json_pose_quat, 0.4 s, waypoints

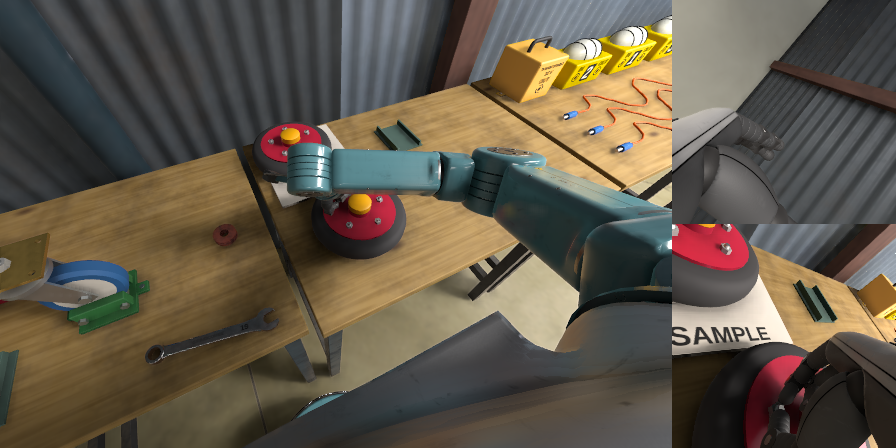R 495 -203 54, 0 0 -100, 56 -83 0, 1, tips 18 35 106, 19 58 108, 6 44 68. L 434 439 631, 100 -9 2, -8 -96 -26, 96, tips 15 12 123, 21 -106 124, 4 -106 125. Base. Head -25 54. Camera 134 -31 534, 53 -25 -81, -42 -91 0
{"right": {"position": [0.495, -0.203, 0.054], "rotation": [0.001, -0.956, -0.293, 0.002], "gripper": 0.001, "thumb": [0.018, 0.035, 0.106], "index": [0.019, 0.058, 0.108], "middle": [0.006, 0.044, 0.068]}, "left": {"position": [0.434, 0.439, 0.631], "rotation": [0.062, -0.689, 0.120, -0.712], "gripper": 0.096, "thumb": [0.015, 0.012, 0.123], "index": [0.021, -0.106, 0.124], "middle": [0.004, -0.106, 0.125]}, "base": [0.000, 0.000, 0.000], "head": [-0.438, 0.941]}

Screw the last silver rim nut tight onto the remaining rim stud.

{"right": {"position": [0.498, -0.203, 0.053], "rotation": [0.000, -0.847, -0.532, 0.003], "gripper": 0.006, "thumb": [0.018, 0.032, 0.106], "index": [0.018, 0.062, 0.108], "middle": [0.006, 0.044, 0.071]}, "left": {"position": [0.434, 0.438, 0.631], "rotation": [0.062, -0.688, 0.121, -0.713]}}
